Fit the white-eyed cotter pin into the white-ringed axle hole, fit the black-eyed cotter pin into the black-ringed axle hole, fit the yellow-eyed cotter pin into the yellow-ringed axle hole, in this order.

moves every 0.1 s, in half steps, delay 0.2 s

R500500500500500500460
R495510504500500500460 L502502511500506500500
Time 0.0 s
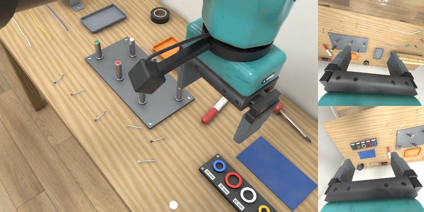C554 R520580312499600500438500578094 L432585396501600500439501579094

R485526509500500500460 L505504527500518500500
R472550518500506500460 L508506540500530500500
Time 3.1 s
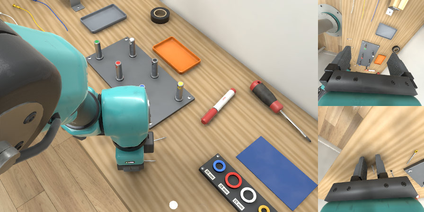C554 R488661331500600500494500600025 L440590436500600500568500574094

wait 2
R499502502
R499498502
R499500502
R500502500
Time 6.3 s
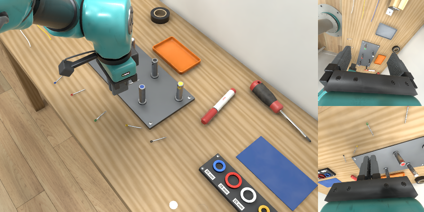C554 R478640373500600500441500581004 L440590436500600500568500574094

R475506603501468498500
R485514587500476500500
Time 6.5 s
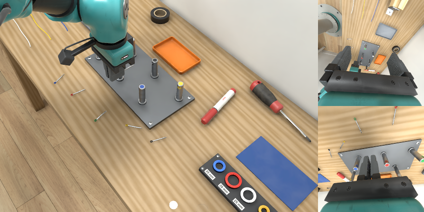C554 R475640381500600500433500575004 L440590436500600500568500574094

R493520571500482500500
R502524546
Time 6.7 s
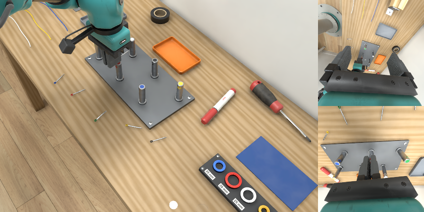C554 R473641391500600499425500566004 L440590436500600500568500574094

R505522527
R505514510
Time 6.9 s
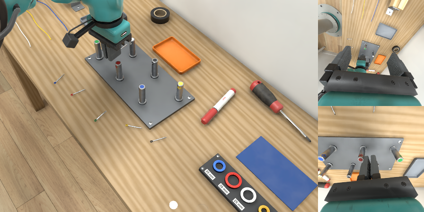C554 R472643398500600499422500562004 L440590436500600500568500574094

R502506504
hold
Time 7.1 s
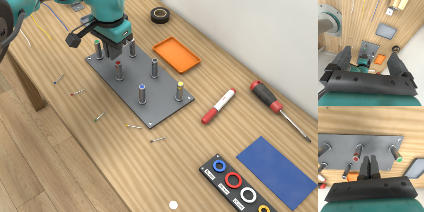C554 R473646400500600499422500562004 L440590436500600500568500574094

hold
hold
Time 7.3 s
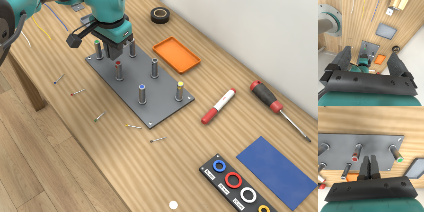C554 R473646401500600500422500562004 L440590436500600500568500574094

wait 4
R502500504
R504500505
R504502505
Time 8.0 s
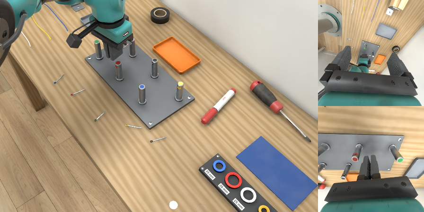C554 R473646401500600500422500562004 L440590436500600500568500574094

R504502505
hold
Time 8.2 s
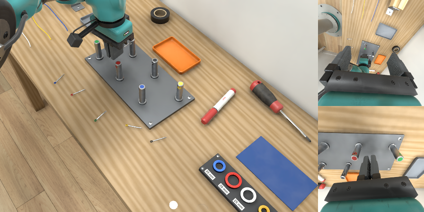C554 R474645401500600500422500562004 L440590436500600500568500574094

R502502504
R502502504
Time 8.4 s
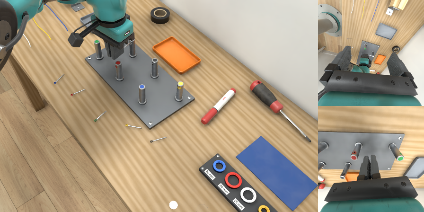C554 R474646402500600500422500562004 L440590436500600500568500574094

R503502502
hold
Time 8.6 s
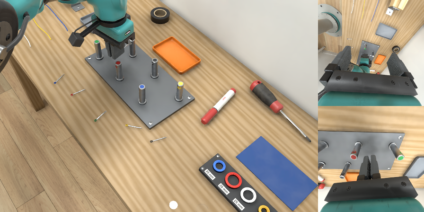C554 R474646402500600500422500562004 L440590436500600500568500574094

R502500501
hold
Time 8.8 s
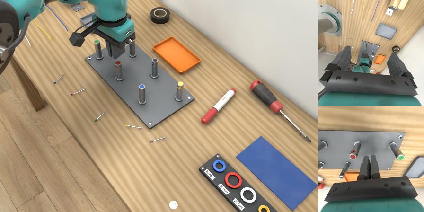C554 R475646402500600500422500562004 L440590436500600500568500574094

hold
R506498506
R510498514
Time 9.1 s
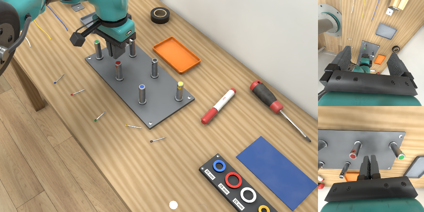C554 R475646402500600500422500562004 L440590436500600500568500574094

R514500519
R516500520
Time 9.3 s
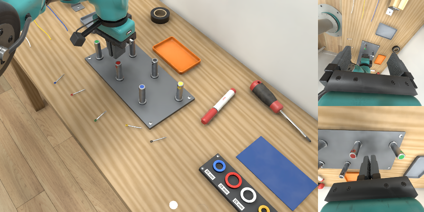C554 R476646403500600500422500562004 L440590436500600500568500574094

R516500520
R514500519
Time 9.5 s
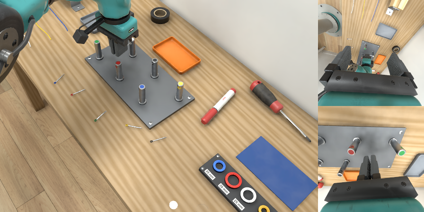C554 R477646405500600499422500562004 L440590436500600500568500574094

R514500516
R511500512
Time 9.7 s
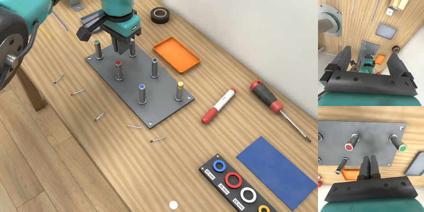C554 R478646407500600499422500562004 L440590436500600500568500574094

hold
R506500506
